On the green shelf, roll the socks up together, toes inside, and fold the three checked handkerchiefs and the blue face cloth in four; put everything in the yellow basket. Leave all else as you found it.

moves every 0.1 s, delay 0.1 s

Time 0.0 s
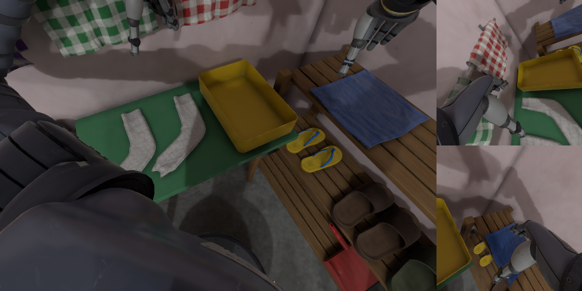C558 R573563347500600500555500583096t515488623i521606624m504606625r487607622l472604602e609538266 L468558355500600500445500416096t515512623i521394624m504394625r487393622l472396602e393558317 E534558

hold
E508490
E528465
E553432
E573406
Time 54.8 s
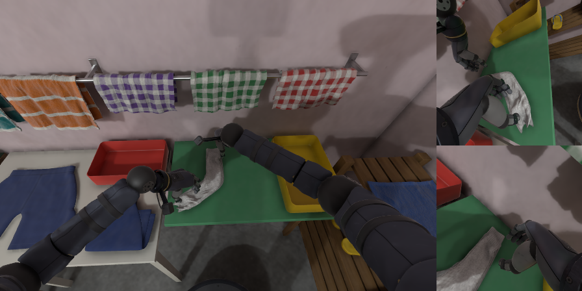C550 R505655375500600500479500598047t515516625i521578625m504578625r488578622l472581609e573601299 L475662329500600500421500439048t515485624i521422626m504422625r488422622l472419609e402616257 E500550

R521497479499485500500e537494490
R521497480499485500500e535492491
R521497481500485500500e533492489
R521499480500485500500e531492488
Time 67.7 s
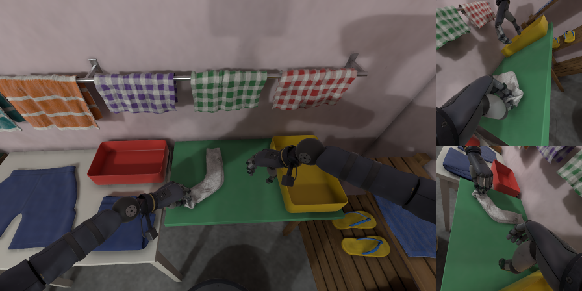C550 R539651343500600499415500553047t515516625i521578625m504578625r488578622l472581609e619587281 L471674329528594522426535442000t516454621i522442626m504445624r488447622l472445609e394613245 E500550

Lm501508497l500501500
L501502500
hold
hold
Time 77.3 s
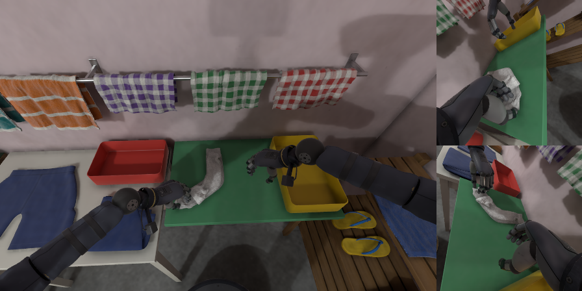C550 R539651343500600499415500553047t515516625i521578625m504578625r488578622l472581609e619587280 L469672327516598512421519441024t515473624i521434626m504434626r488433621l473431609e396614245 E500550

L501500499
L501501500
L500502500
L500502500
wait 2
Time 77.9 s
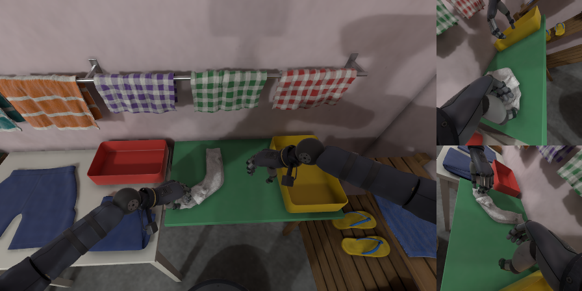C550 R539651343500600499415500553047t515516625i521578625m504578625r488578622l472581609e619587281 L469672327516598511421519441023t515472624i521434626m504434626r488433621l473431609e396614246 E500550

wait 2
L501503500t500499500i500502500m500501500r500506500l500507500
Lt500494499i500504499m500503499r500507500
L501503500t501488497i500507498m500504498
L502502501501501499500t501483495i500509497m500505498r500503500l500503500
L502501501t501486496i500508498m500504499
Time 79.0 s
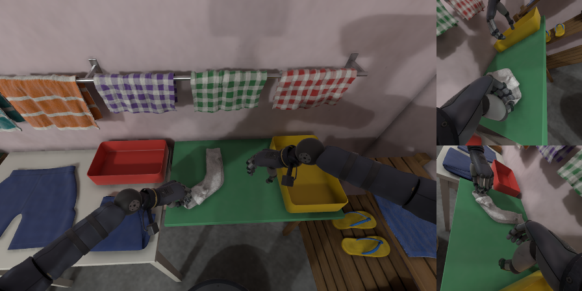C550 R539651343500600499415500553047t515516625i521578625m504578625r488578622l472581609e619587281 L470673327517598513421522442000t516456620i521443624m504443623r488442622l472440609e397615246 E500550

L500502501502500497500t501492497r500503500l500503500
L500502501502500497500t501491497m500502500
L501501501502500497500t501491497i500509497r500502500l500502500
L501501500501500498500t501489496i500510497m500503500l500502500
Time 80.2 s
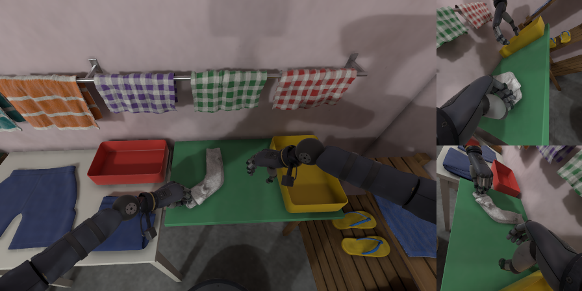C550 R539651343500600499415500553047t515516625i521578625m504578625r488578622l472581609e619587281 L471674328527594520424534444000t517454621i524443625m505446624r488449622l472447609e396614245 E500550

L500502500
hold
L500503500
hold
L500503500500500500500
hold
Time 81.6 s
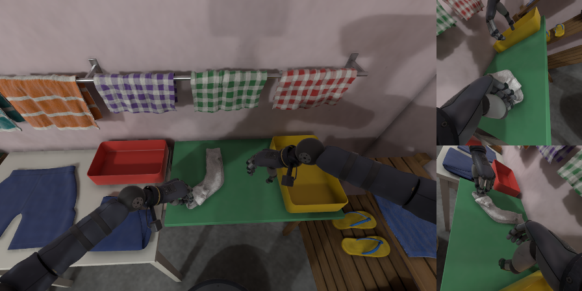C550 R539651343500600499415500553047t515516625i521578625m504578625r488578622l472581609e619587280 L472672328514598510420518442000t517454621i526443625m504448624r488450622l472448609e398615249 E500550

L503493502493500509500m501507497
L503494503493500510500
L504495503493500510500r500501500
L504495503493500510500
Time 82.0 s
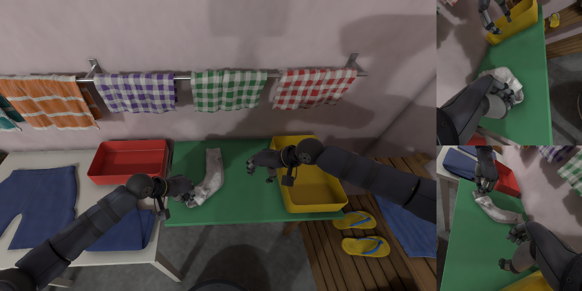C550 R539651343500600499415500553047t515516625i521578625m504578625r488578622l472581609e619587280 L473669329500600500419500441000t517453621i526443625m504448624r488450622l472449609e402616255 E500550

L505496503493500510500
L505496504493500510500
L506496503493500509500
L506496503493500509500
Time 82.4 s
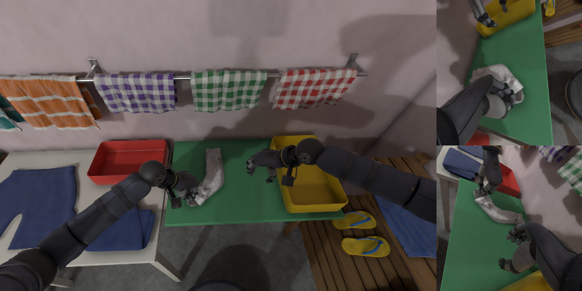C550 R539651343500600499415500553047t515516625i521578625m504578625r488578622l472581609e619587280 L474667330485598489421481442000t517453621i526443625m504447624r488451622l472449609e408616265 E500550

L505497503493500509500
L504497503495500508500
L503498502496500506500
hold
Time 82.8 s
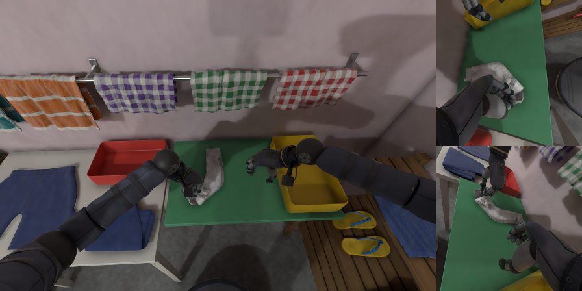C550 R539651343500600499415500553047t515516625i521578625m504578625r488578622l472581609e619587280 L475666331472594479425465444000t517453621i526443625m504447624r488451622l472449609e414616273 E500550

hold
hold
L500500500
hold
L503500502499501502500
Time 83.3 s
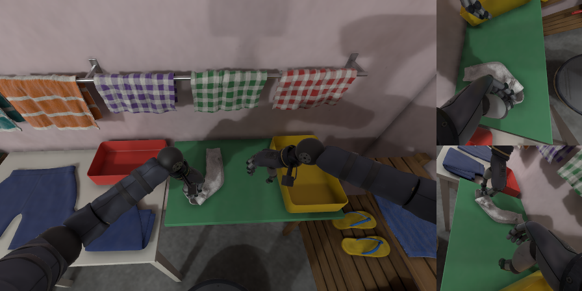C550 R539651343500600499415500553047t515516625i521578625m504578625r488578622l472581609e619587280 L476665331470593477425462445000t517453621i526443625m504447624r488451622l472449609e416615275 E500550

L506500504497501504500
L509500506496500506500
L511500508495500508500
L512501508494500508500
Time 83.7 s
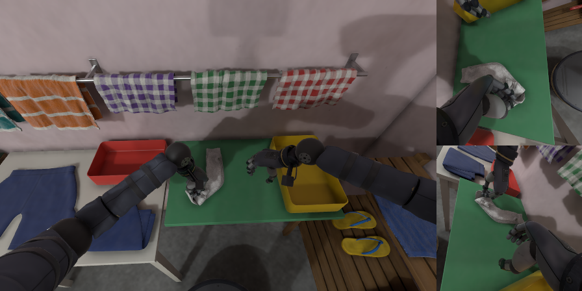C550 R539651343500600499415500553047t515516625i521578625m504578625r488578622l472581609e619587280 L478665333463589473428454448000t517453621i526443625m504447624r488451622l472449609e420615279 E500550

L512501508494500508500
L512503508495500508500
L511504508495500507500
L510505507496500506500
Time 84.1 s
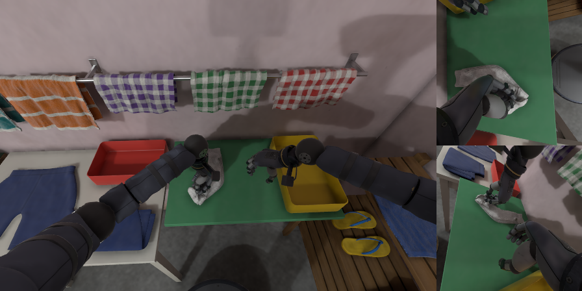C550 R539651343500600499415500553047t515516625i521578625m504578625r488578622l472581609e619587280 L483666337453581465435441452000t517453621i526443625m504447624r488451622l472449609e432612287 E500550

L510506507496500506500
L508505505497500505500
L505503504499500503500
L502502501
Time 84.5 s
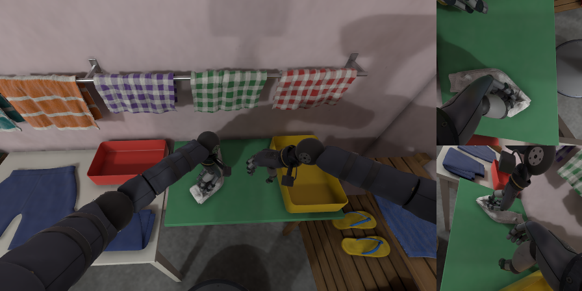C550 R539651343500600499415500553047t515516625i521578625m504578625r488578622l472581609e618587280 L487668339446575460440433456000t517453621i526443625m504447624r488451622l472449609e442609293 E500550

L501500500500501500500
hold
L500500500
hold
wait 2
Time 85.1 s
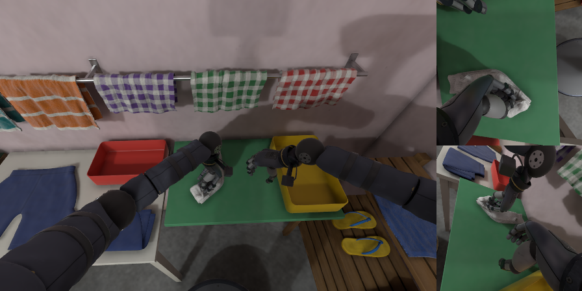C550 R539651343500600499415500553047t515516625i521578625m504578625r488578622l472581609e619587280 L487669339446574461440433456000t517453621i526443625m504447624r488451622l472449609e443609293 E500550

hold
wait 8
L500500500501499498500
L500500501503499495500t501482491i494516493m500505497r500498500l500498500
L500500501505500492500t499497499i495508497m500499500r500494500l500495500
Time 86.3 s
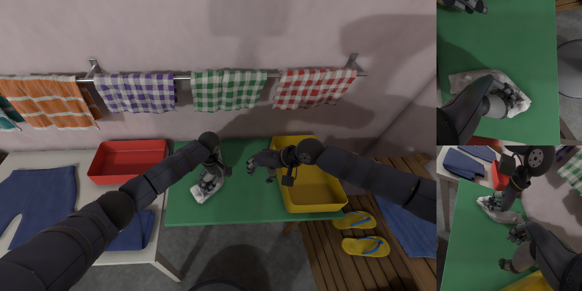C550 R539651343500600499415500553047t515516625i521578625m504578625r488578622l472581609e619587280 L487669340448576461439435455000t517453621i526443625m504447624r488451622l472449609e442609293 E500550

L500500500507500490500t498511503i496500499m500494501r500489500l500490500
L500500500508500490500t499514504i498498500m500493502r500492500l500493500
L501500500508500490500t499515504i498497500m500493501r500494500l500494500
L501500500507500490500t500510501i499495500m500495500r500496500l500495500
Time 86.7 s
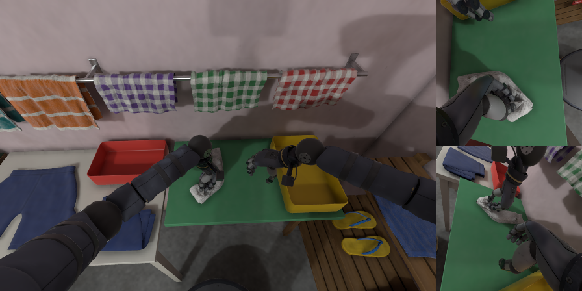C550 R539651343500600499415500553047t515516625i521578625m504578625r488578622l472581609e619587280 L488669340460587470430450449007t515463624i521442625m504441625r488441622l472440609e435612288 E500550

L501500501507499489500t500504500m500497500r500496500
L501500501507499489500t500503499i500496500m500497500r500496500l500495500
L501500501507500490500t500502500i500496500m500497500r500496500l500496500
L502500501508500490500t500503500i500496500m500496500r500496500l500496500
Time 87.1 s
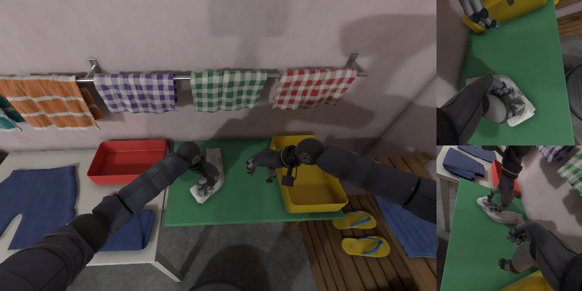C550 R539651343500600499415500553047t515516625i521578625m504578625r488578622l472581609e619587280 L489669341474595480424468444018t515470624i521437625m504437625r488436622l472434609e428616282 E500550

L502500501508500490500t500504500i500496500m500496500r500496500l500496500
L501500501507500490500t500504500i500496500m500496500r500496500l500496500
L501501501507500489500t500504500i500496500m500497500r500497500
L503500502507500489500t500503500m500497500r500497500l500497500
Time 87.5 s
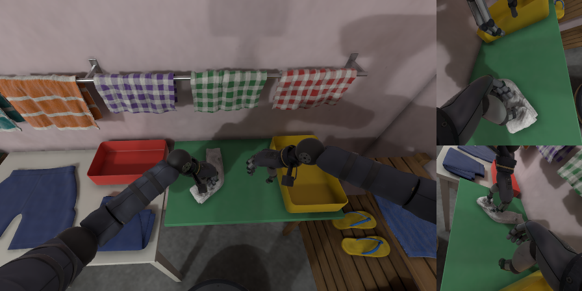C550 R539651343500600499415500553047t515516625i521578625m504578625r488578622l472581609e619587280 L490669342490599492420487441027t515474624i521432625m504432625r488431622l472429609e423618275 E500550

L504499503507500490500t500503500i500497500m500497500r500497500l500497500
L505499504507500491500
L505499503507500491500t500502500i500498500m500498500r500498500l500498500
L504499502506500492500
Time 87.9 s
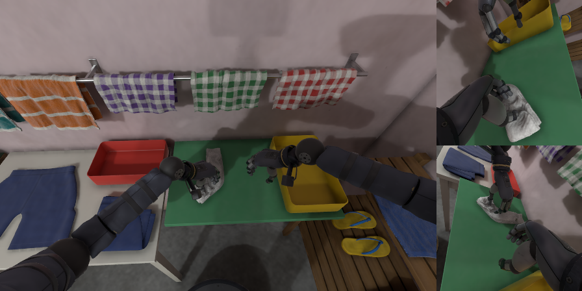C550 R539651343500600499415500553047t515516625i521578625m504578625r488578622l472581609e619587280 L493669344504600503420505441034t515478624i521429625m504429625r488428622l472426609e420620270 E500550

L503499502504500494500
hold
hold
hold
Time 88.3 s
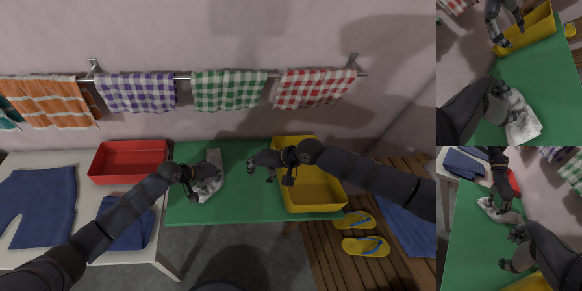C550 R539651343500600499415500553047t515516625i521578625m504578625r488578622l472581609e619587280 L494669345512599508420514441036t515479624i521428625m504428625r488427622l472425609e419621267 E500550

hold
L500500500
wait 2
L500499500
L500497500
L500496500
L500495500501500500500
L500494499
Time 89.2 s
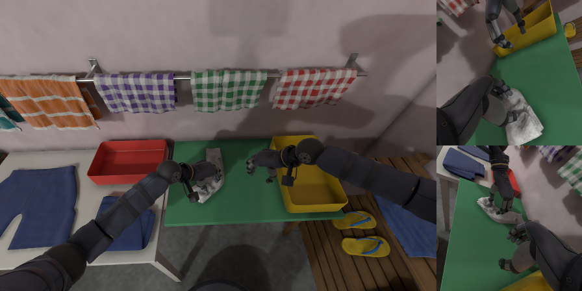C550 R539651343500600499415500553047t515516625i521578625m504578625r488578622l472581609e619587280 L494668345511599508420514441036t515479624i521428625m504428625r488427622l472425609e419621267 E500550

L500495499
L499495500
L499494500
L500495499
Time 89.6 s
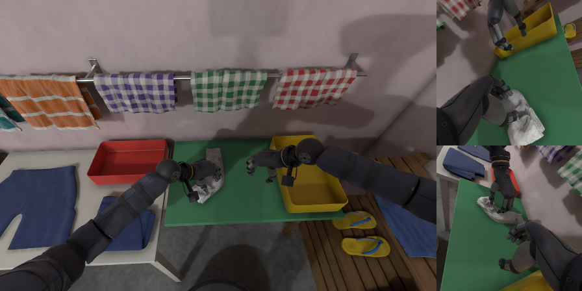C550 R539651343500600499415500553047t515516625i521578625m504578625r488578622l472581609e619587280 L494666345511599508420514441036t515478624i521428625m504428625r488427622l472425609e418621267 E500550

L500497499
hold
hold
hold
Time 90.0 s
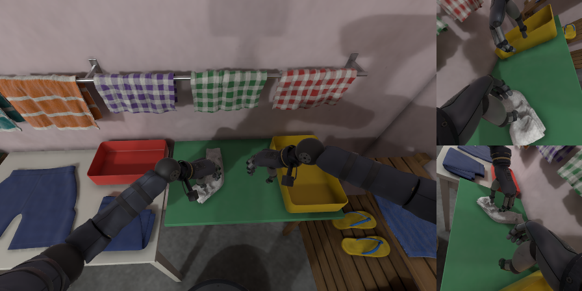C550 R539651343500600499415500553047t515516625i521578625m504578625r488578622l472581609e619587280 L494664344511599508420514441036t515478624i521428625m504428625r488427622l472425609e418620267 E500550

R502499499 L497500498500500501500
R504499499 L493501495499500502500
R505499498 L489502491498499502500
R506498497 L487502489498499503500
R507498497 L486502488498500503500
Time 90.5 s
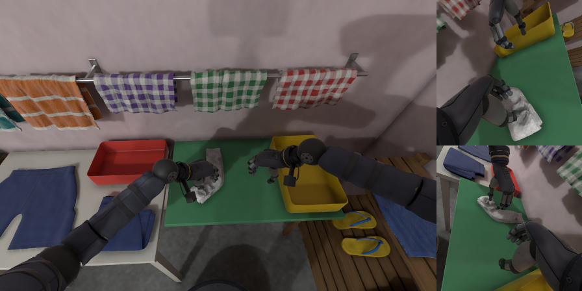C550 R541651342500600499415500553047t515516625i521578625m504578625r488578622l472581609e620586279 L491665342509599507420512441036t515478624i521428625m504428625r488427622l472425609e416620265 E500550

R508498497 L486502488498500503500
R508498497 L487502489497499503500
R508499497 L489503491498499503500
R507499497 L491505493500500500500
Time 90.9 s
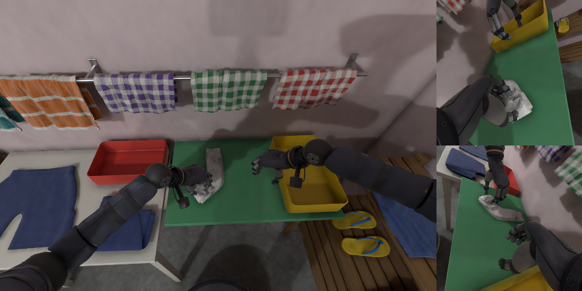C550 R544650341500600499415500553047t515516625i521578625m504578625r488578622l472581609e622585277 L485665337505600504420506440036t515478624i521428625m504428625r488427622l472425609e411619262 E500550

R506498497 L494506495502500497500
R505498497 L497506497504500495500
R505499497 L498507498504500494500
R505499497 L499508499504500494500
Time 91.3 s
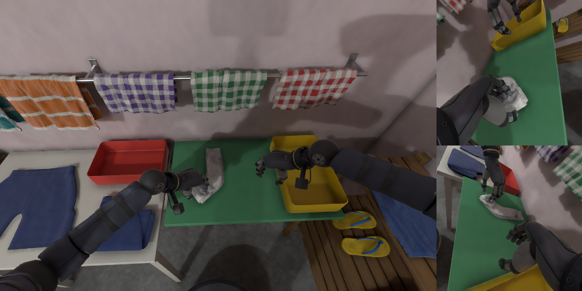C550 R547649340500600499415500553047t515516625i521578625m504578625r488578622l472581609e624583275 L483668335508600506421510440036t515478624i521428625m504428625r488427622l472425609e408619258 E500550

R505498497 L499508499504500494500
R504498497 L499506500504500495500
R503499498 L499505500503500497500
hold
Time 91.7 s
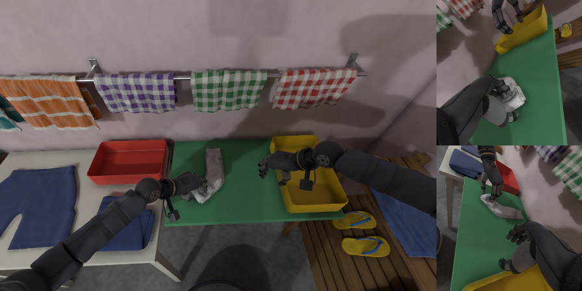C550 R549649339500600499415500553047t515516625i521578625m504578625r488578622l472581609e625582274 L482671335516598512422520441036t515478624i521428625m504428625r488427622l472425609e406619254 E500550

hold
hold
R500500500
L500501500
hold
Lt501500500
Li501501500
L500502500i501501501
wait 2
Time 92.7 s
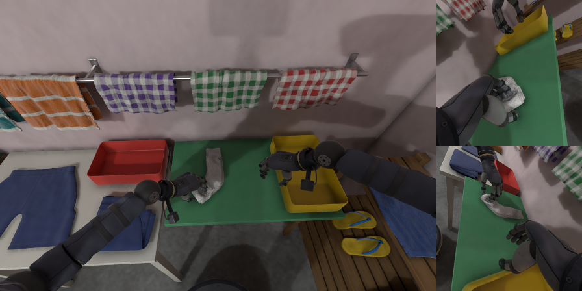C550 R549649339500600499415500553047t515516625i521578625m504578625r488578622l472581609e626582274 L482672335517598514422522441035t515478624i522428626m504428625r488427622l472425609e406619254 E500550

hold
L501502500500500499500i500503499r500503500l500503500
L502502501501500498500t500496500i499505499m500501500r500508500l500508500
L502502501501500498500t501489498i499508498m500503499
L502502500501500498500t501488498m500503499
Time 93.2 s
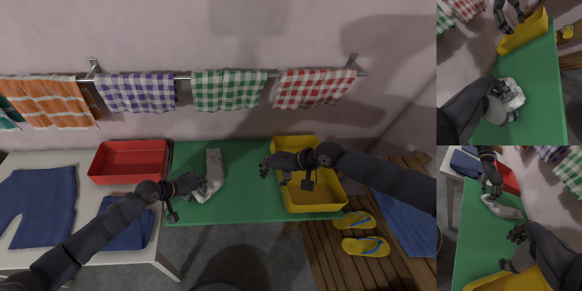C550 R549649339500600499415500553047t515516625i521578625m504578625r488578622l472581609e626582274 L483672335519597514423523441032t515477624i521432625m504428625r488432622l472430610e406619254 E500550

L501501501502500498500t501484496i500509498m500505499r500503500l500502500
L501500501502500498500t501486496i500508498m500505499l500502500
L501500500501500498500i500507498m500505499r500503500l500503500
L501500500t501493499i500506499m500504500r500503500l500504500
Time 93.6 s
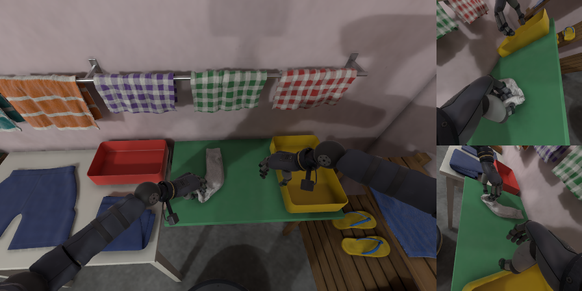C550 R549649339500600499415500553047t515516625i521578625m504578625r488578622l472581609e626582274 L483672335521596516423527442008t516460620i521440623m504434624r488436622l472434609e406619253 E500550

L501500501t500495499m500503500r500503500
L502500501t500494498i500507499m500503500r500503500l500503500
L502500501t501493497i499508498m500504499r500504500l500503500
L502500501499500501500l500503500
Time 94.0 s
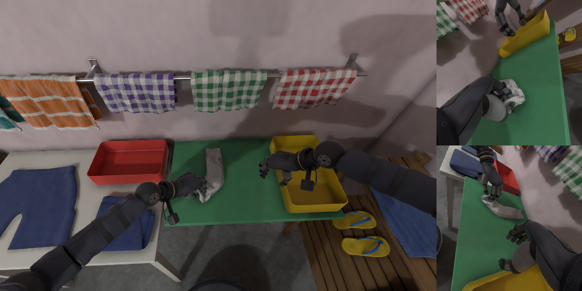C550 R549649339500600499415500553047t515516625i521578625m504578625r488578622l472581609e626582274 L484672336522596517424528442005t516459621i521441624m504438624r488440622l472438610e406619253 E500550

L502500502t501492498i499508498m500503500
L502500502499500501500t501491497r500502500l500502500
L501500501499500502500t501490497i500509497m500502500
L501500500498500503500t501489496i500510497m500503499r500502500l500502500
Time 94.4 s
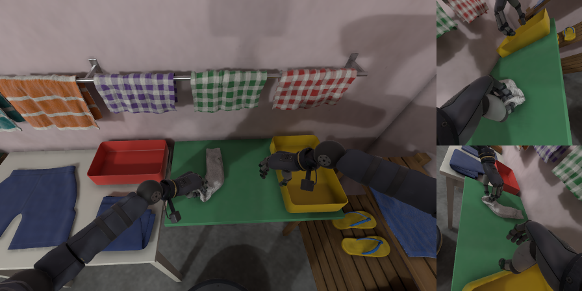C550 R549649339500600499415500553047t515516625i521578625m504578625r488578622l472581609e626582274 L485672336520597515423525441004t516460621i520442625m504440624r488443622l472441610e407620254 E500550

L501499501498500503500r500502500
L501500501498500503500t501489496m500503499l500502500
L500500500497500503500t501488496i499511497r500502500
L500500500497500503500
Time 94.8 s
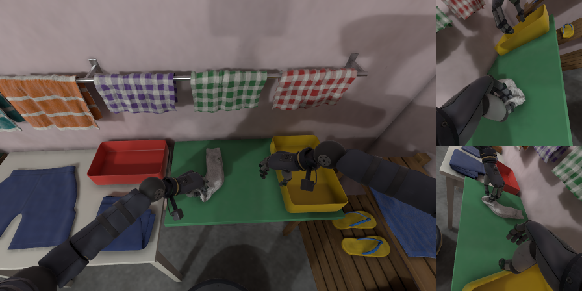C550 R549649339500600499415500553047t515516625i521578625m504578625r488578622l472581609e626582274 L485672336516598512422520440003t516460622i521442625m504442624r488445622l472443610e409620256 E500550

L501500500498500503500m500503499l500501500
L501500500498500503500t501487495i500512496m500504500r500502500l500502500
hold
Lt501486495
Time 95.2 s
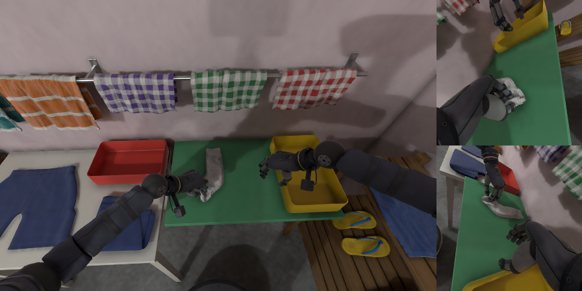C550 R549649339500600499415500553047t515516625i521578625m504578625r488578622l472581609e626582274 L485671336512599509421515440002t516460622i521443626m504443624r488447622l472445610e410620258 E500550

Li499512496m501504499r500501500l500501500
Li499513495r500501500
Lt501485494r500502500l500501500
Lm500504498
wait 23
L501498501498500503500
L501494501497499505500
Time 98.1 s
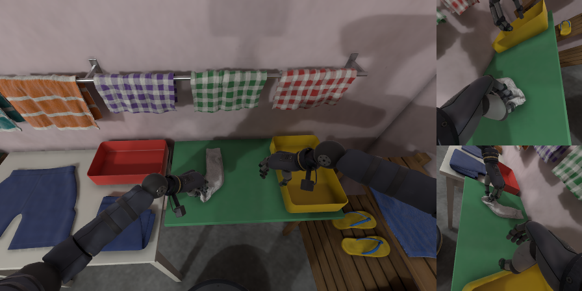C550 R549649339500600499415500553047t515516625i521578625m504578625r488578622l472581609e626582274 L485671336512599508421515440001t516460623i522443626m504444625r488449622l472447610e410620258 E500550

L503490502495498507500
L503488503493498508500
L505488505493497509500
L506489506493496509500
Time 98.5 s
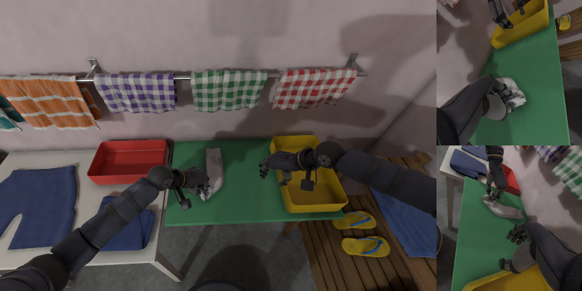C550 R549649339500600499415500553047t515516625i521578625m504578625r488578622l472581609e626582274 L485668337502600501422502437001t516460623i522443626m504444625r488449622l472447610e413620263 E500550

L507490507492496509500
L507492508492495509500
L508492509492494509500
L508493509492494509500
